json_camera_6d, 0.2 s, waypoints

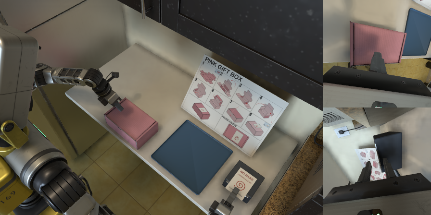R 280 331 1027, 62 -59 52, -4 64 77, 34. L -186 3 1199, 40 57 72, 62 41 -67, 0. Base. Camera 1904, 0 -60 -80
{"right": {"position": [0.280, 0.331, 1.027], "rotation": [0.785, 0.496, -0.372, -0.041, 0.640, 0.768], "gripper": 0.034}, "left": {"position": [-0.186, 0.003, 1.199], "rotation": [0.677, -0.711, 0.190, 0.618, 0.409, -0.671], "gripper": 0.000}, "base": [0.000, 0.000, 0.000]}

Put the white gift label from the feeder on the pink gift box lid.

{"right": {"position": [0.280, 0.331, 1.027], "rotation": [0.784, 0.497, -0.371, -0.043, 0.641, 0.767], "gripper": 0.000}, "left": {"position": [-0.195, -0.026, 1.213], "rotation": [0.819, -0.574, -0.011, 0.422, 0.614, -0.667], "gripper": 0.002}, "base": [0.000, 0.000, 0.000]}
